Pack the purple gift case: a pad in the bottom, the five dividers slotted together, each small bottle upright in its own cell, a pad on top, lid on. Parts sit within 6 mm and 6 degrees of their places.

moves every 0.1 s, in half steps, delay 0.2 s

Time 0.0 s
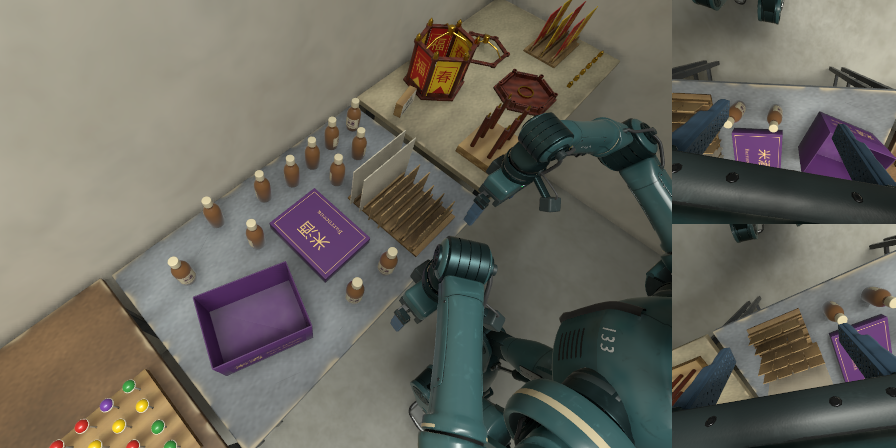C562 R587664348500600500417500445110e652640371 L545665295500600500417500445110e530610221

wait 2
R498502496497500501500
R496502492496498502500
R494504488493498503500e504496501
R491506482489498505500e509490501
R489506478485498507500e510492502
R487506474484498509500e506496502
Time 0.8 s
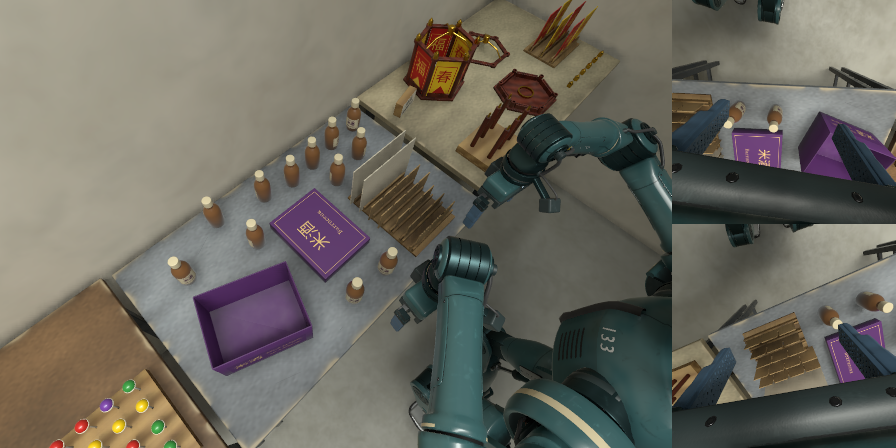C562 R586665345498600495417495444110e653639371 L545665295500600500417500445110e530610221

R484506470482498509500e506496502
R482504463478498511500e510494502
R480502459472500512500e510492502
R477500455469502513500e510492502
R476496454468504514500e517492504
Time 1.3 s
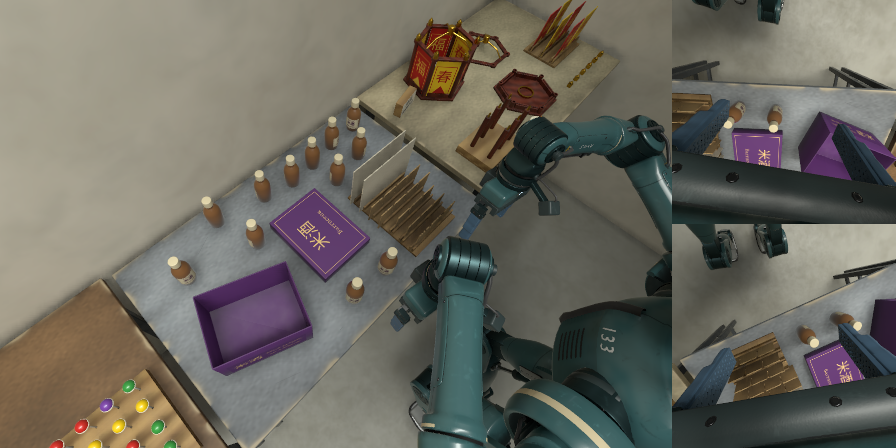C562 R582667337490597478419479445110e655638371 L545666295500600500417500445110e530610221

R473490455465506515500e519490504
R470484455463510515500e518490503
R467480460461514517500e519492504
R461472465457520519500e521492505
R457466475456524518500e519490504
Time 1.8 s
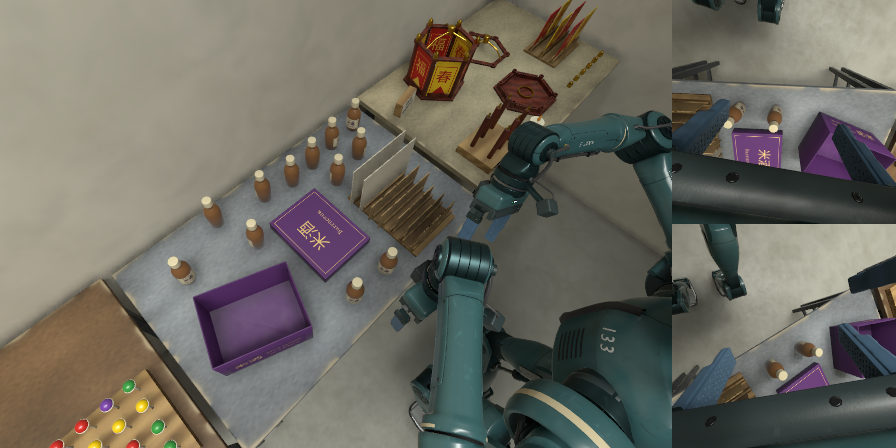C562 R575664325475583450421453461110e658636372 L545666295500600500417500445110e530610221

R452462489456530518500e522490503
R447458502455536520500e522490503
R445456523456542518500e527490504
R443456543456548518500e528488502
R442460567457554516500e528488502
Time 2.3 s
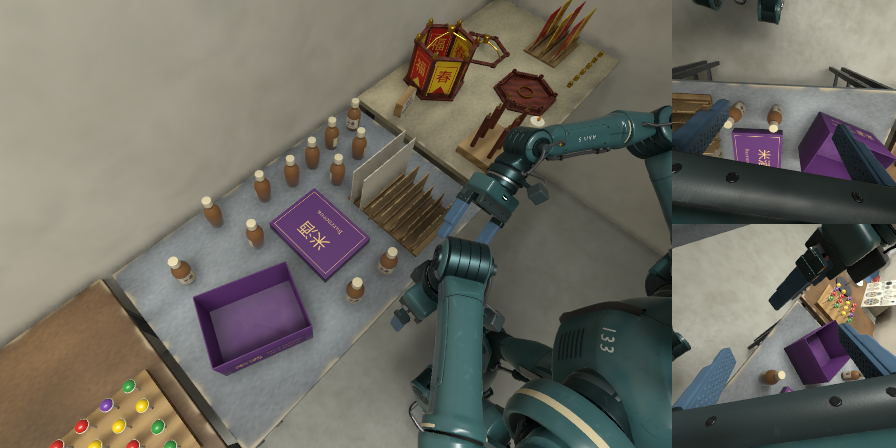C562 R562654321446552433427432506110e664633373 L545665295500600500417500445110e530610221

R446468592459562513500e528490502
R455476615462568510500e528490502
R468490638464572507500e530490502
R484504657468576504500e529490501
R505524672470580501500e530490499
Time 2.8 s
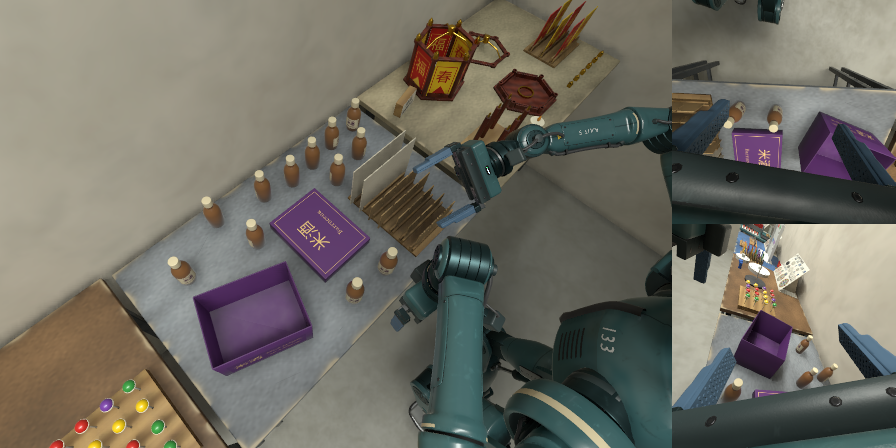C562 R547645349408519466462440570110e673629373 L545665295500600500417500445110e530610221

R528538680472584495500e530490499
R551548683475586490500e524490497
R563550675480582484500e515488496
R562538650484568481500e502486494
R559532626485558480500e495486494
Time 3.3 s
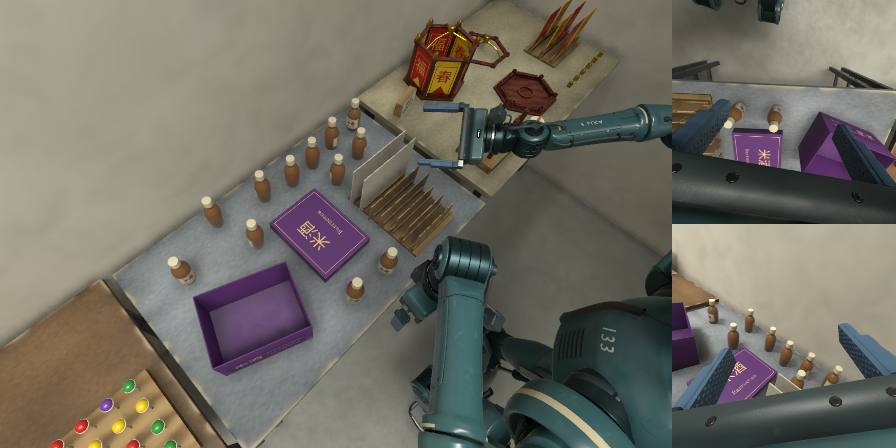C562 R555654392407522528518460590110e679628373 L545666295500600500417500445110e530610221

R562534607484552477500e492488494
R574534600480552476500e492490494
R597530616470564484500e497498498
R627524637461580497500
R648522634455588508500
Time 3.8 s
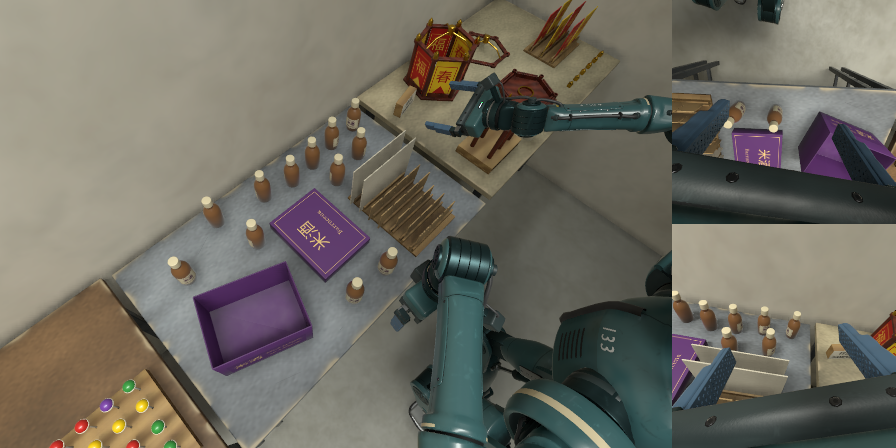C562 R573664424439546564556468576110e678625372 L545666295500600500417500445110e530610221

R655526610455588513500
R651530578456584511500
R642532552458578512500e503514507
R629530531459572513500e504512505
R616528512459566513500e505514506
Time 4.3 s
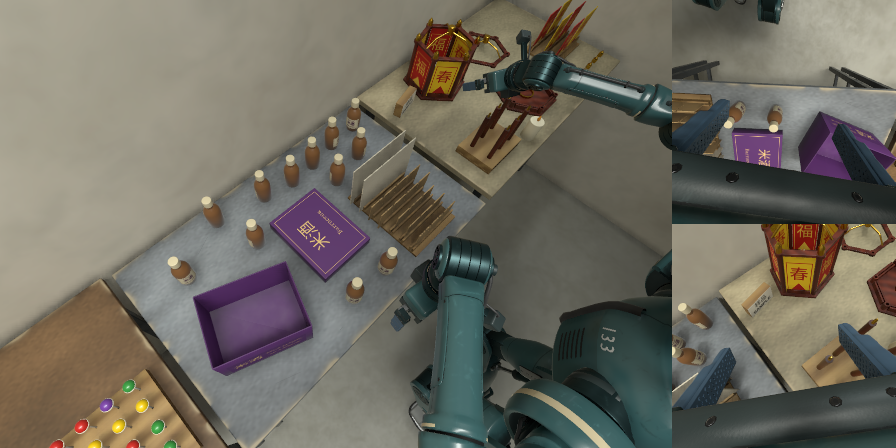C562 R613671453489574567598496520110e680629374 L545665295500600500417500445110e530610221

R602526497459560513500e505518506
R590522489462554513500e504516505
R575518484465546512500e504512501
R562512480469540513500
R554508479472536512500
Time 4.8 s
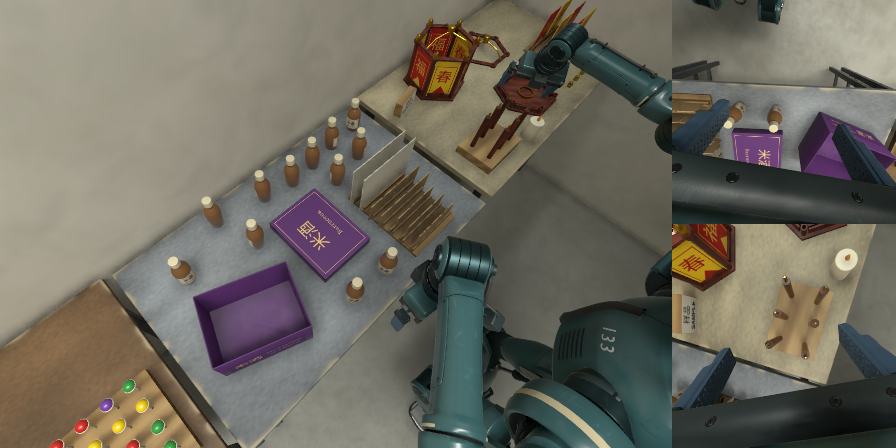C562 R641678454508593535593506464110e682633375 L545666295500600500417500445110e530610221

R545508477474532509500
R536506479477526508500
R527502482480522508500
R523500484484518509500
R516500487488512506500
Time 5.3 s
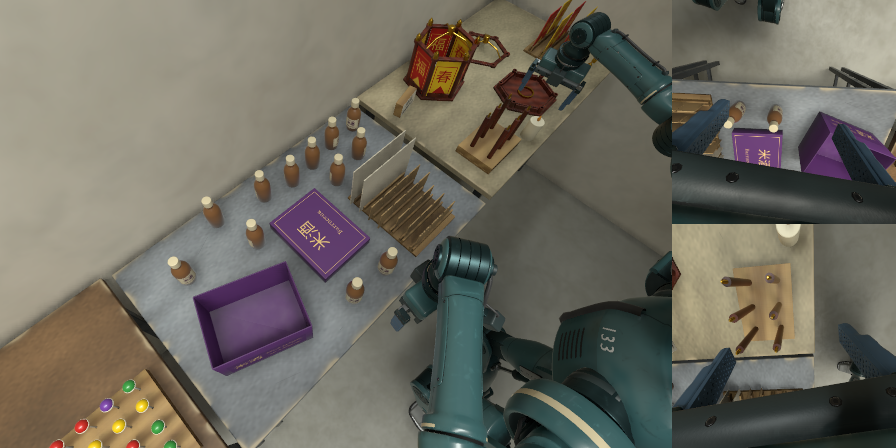C562 R653680448504600509578503437110e684636376 L545665295500600500417500445110e530610221

R511500491492508504500
R506500495494506501500
hold
hold
L503498502503498495500
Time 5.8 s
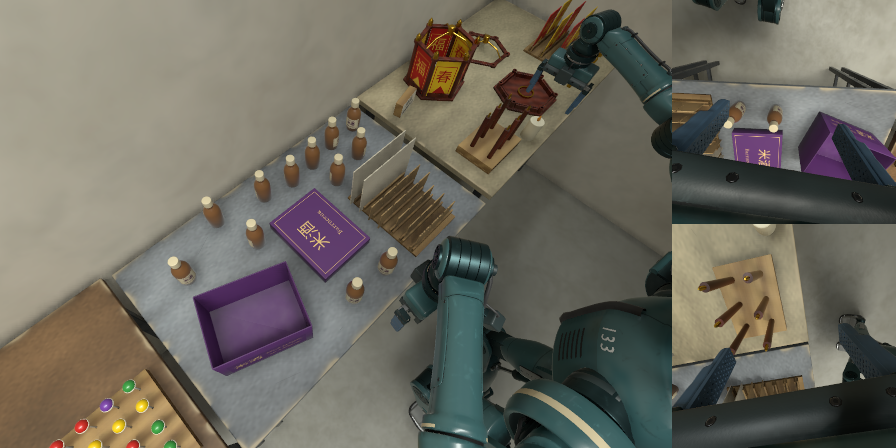C562 R657680445500600500571500430110e685638377 L545665295500600500417500445110e530610221

L507498507510494490500
L510498510514492483500
L513498509516490477500
L515496510518488474500
L514492515519486472500
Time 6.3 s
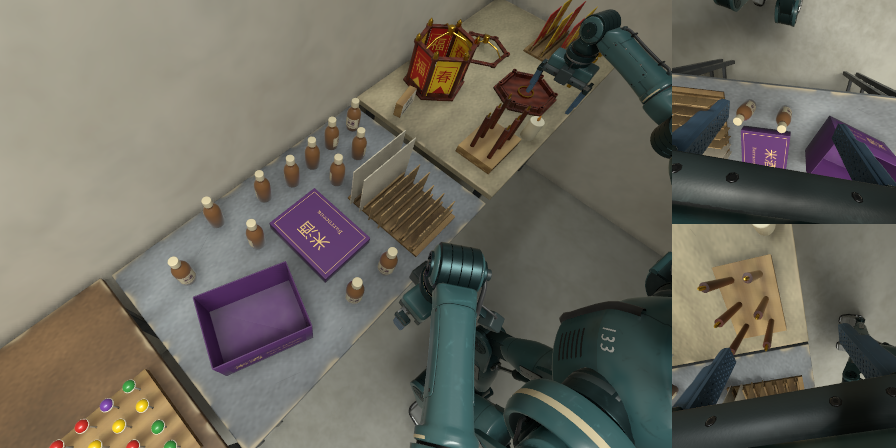C562 R657680445500600500571500430110e684638377 L547665296509599508420512442110e529613219

L514490515518486471500
L514488515519486469500
L513484514520486470500
L513482514519486469500
L511480512518488471500
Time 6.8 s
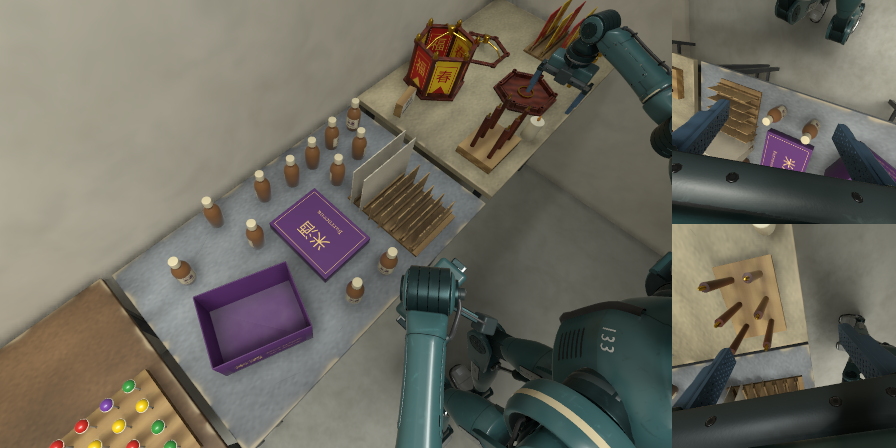C562 R657680445500600500571500430110e684638377 L551662300533590527435543437110e524624212

L510478514518486471500
L507474515516486470500
L505472513517486468500
L504472512517486468500
L502470511517488468500
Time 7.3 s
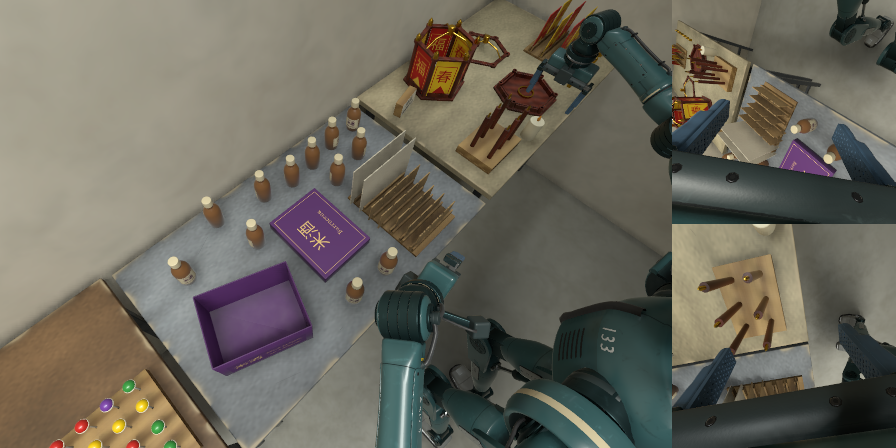C562 R657680445500600500571500430110e684638377 L553656303552572546459568439110e522635206

L499468509514488469500
L496468509514486469500
L494466508514486469500
L493464507514488469500
L488462506514488466500
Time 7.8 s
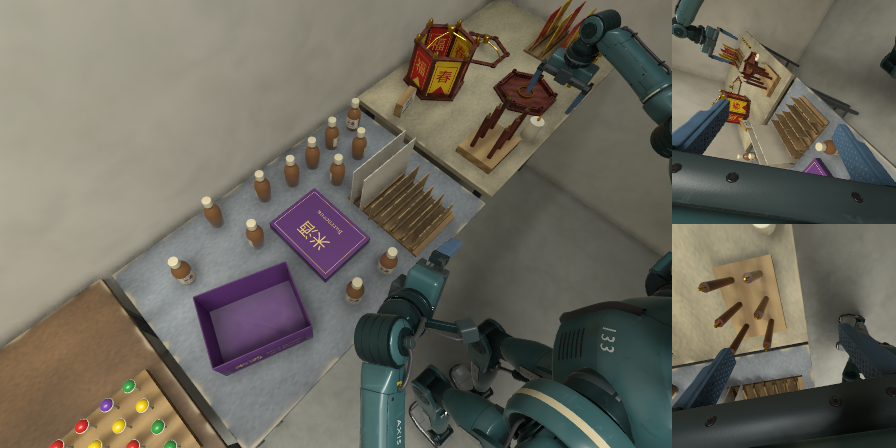C562 R657680445500600500571500430110e684638377 L553647306564544563492585448110e521649201

L487462505514488466500
L483464503513488467500
L482464502513488467500
L479462502511488466500
L476464500511488466500
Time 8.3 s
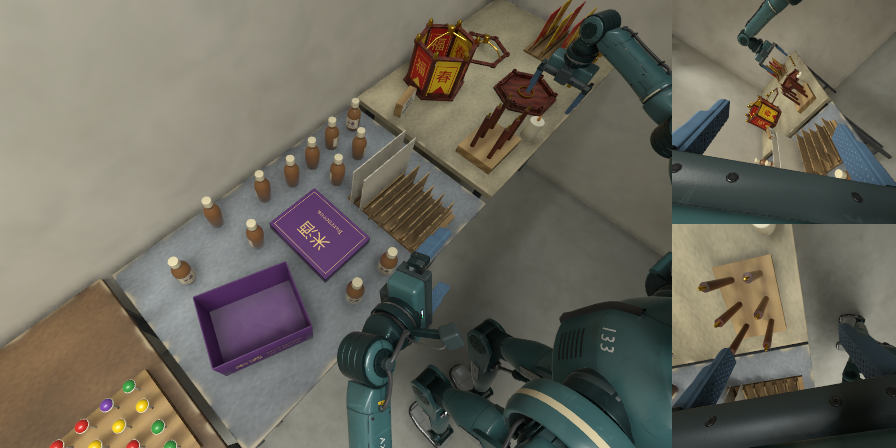C562 R657680445500600500571500430110e684638377 L549637307565515574525588460110e522659198

L472464498511488466500
L471466497512490465500
L471466497511490464500
L466468496509490465500
L465470495509492465500e508524491
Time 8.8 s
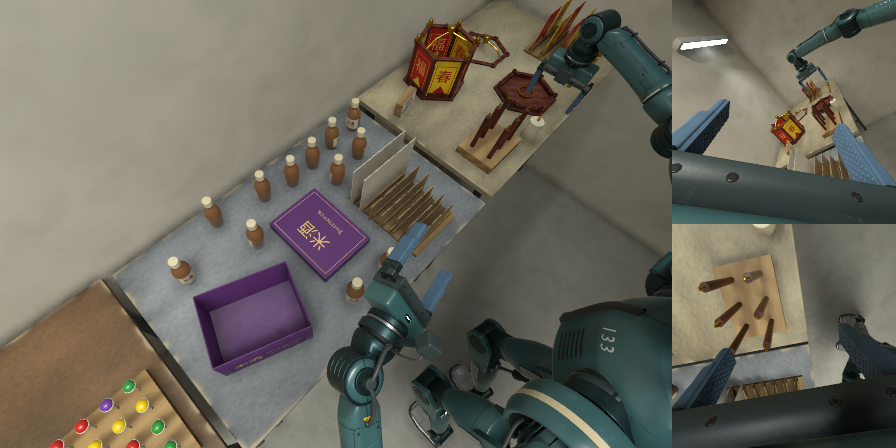C562 R657680445500600500571500430110e684638377 L542628307559490580553580471110e523667197

L463474494509492465500
L460476494508492464500
L459476493508492464500
L456478501506492463500
L454478510503494463500
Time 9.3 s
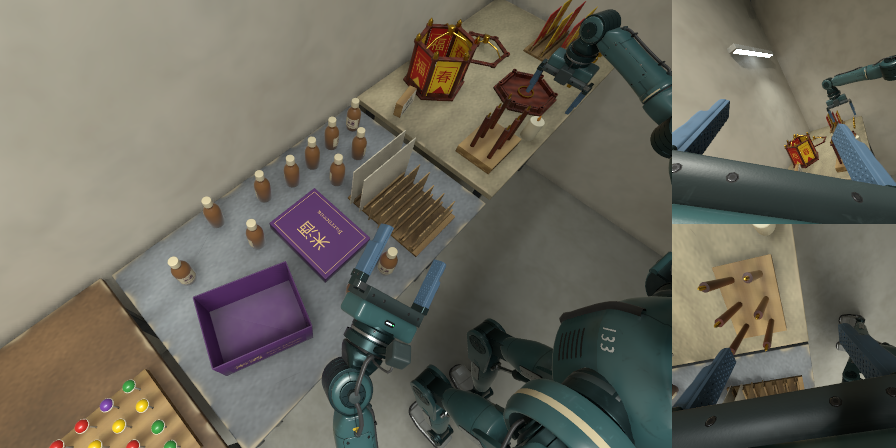C562 R657680445500600500572500430110e684638377 L532620305545466582579559481110e525674196

L451482515502496462500
L448486515501496464500
L448490515499494463500
L448494515499494463500
L447500517499494463500
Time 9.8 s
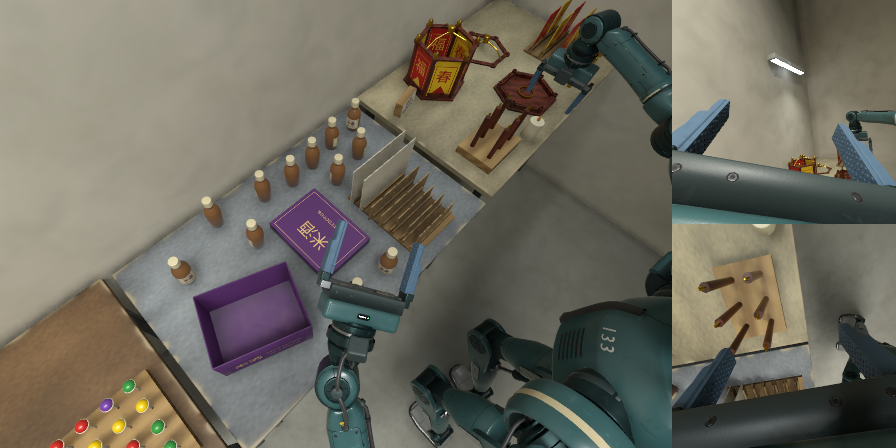C562 R657680445500600500571500430110e684638377 L519615308527452583595529486110e524676198

L447502517497496462500e493494510
L447506517496496463500e493494510
L453508516497496466500e494498508
L470506511499498477500
L489504505498498492500
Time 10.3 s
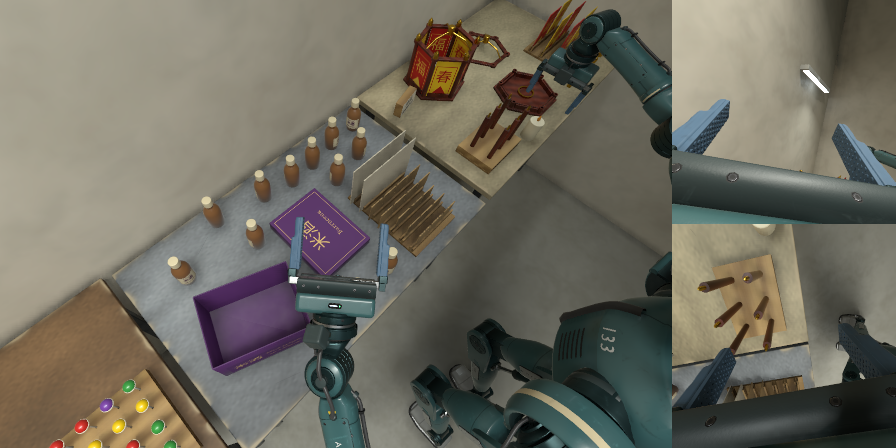C562 R657680445500600500571500430110e684638377 L505615312506448585599494490110e522675200

hold
hold
L480506508497498486500
L460514516496498471500
L453520519496498463500
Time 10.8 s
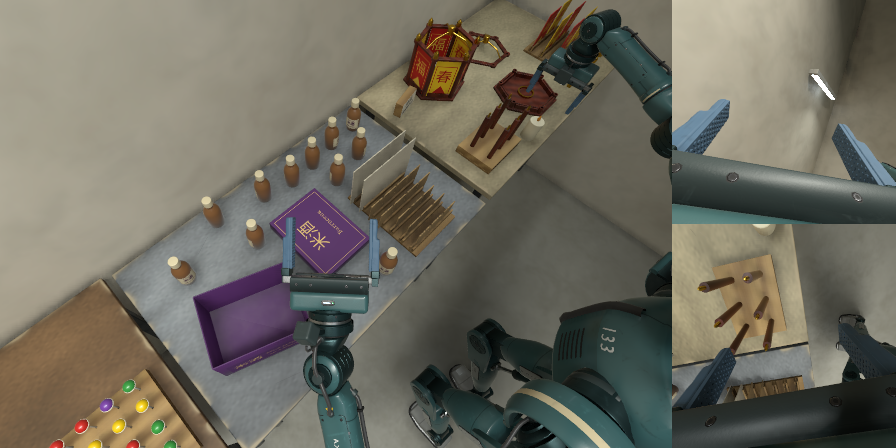C562 R657680445500600500571500430110e684638377 L501616314499449586598483491110e522675201

L455524520495498462500
L456526521492498463500
L458528522492498463500
L462530523493496464500
L464534524492496463500
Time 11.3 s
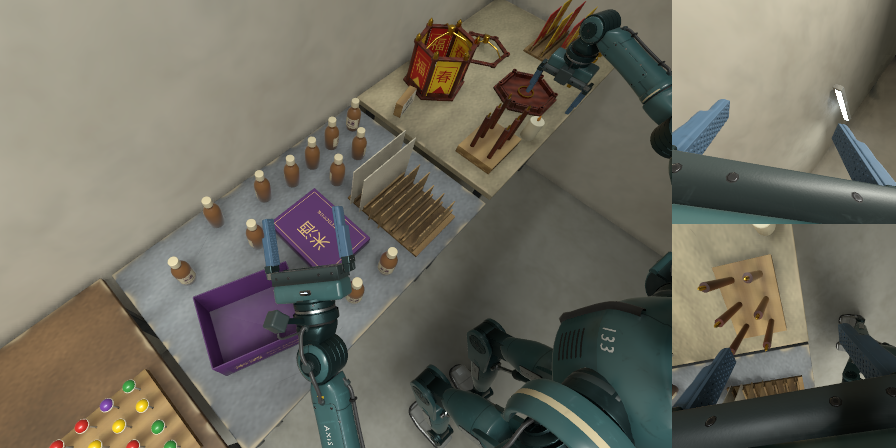C562 R657680445500600500572500430110e684638377 L490622319483457589588454494110e520675204

L467536523491498464500
L469536520491498464500
L472540519491498464500
L475542522491498464500
L480542522488498465500
